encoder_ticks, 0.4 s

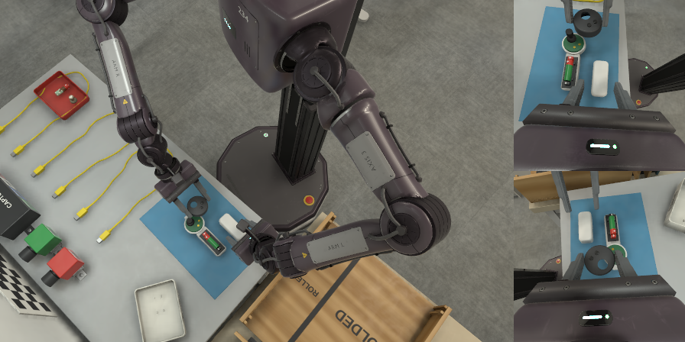R joints 71 8 -111 81 -30 7 -124, 380 174 926, -16 62 -77, 97 25 0, 57. L joints 56 88 -108 108 -21 20 -152, 315 295 910, 16 -62 -77, -97 -25 0, 56. Torso joints 876. Base. Camera 411 540 2033, -19 -31 -93, -86 51 1
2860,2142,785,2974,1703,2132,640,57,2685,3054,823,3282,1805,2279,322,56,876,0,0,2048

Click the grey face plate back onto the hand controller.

2858,2071,791,2854,1696,2188,630,47,2685,3055,823,3284,1805,2277,322,56,876,0,0,2048
